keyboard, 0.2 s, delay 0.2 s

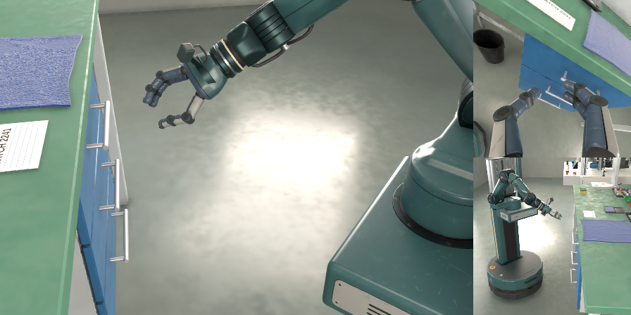R -127 430 722, -81 56 -18, -47 -43 77, 33, tips 0 -26 122, 10 22 123, -10 22 123. Camera 751, 0 59 81, 100 0 0

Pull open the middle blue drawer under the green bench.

> a7 f27 w17 i6 q5 l1 x16 thumb 0 4 -1 index 0 -4 -1 middle 0 -4 -1
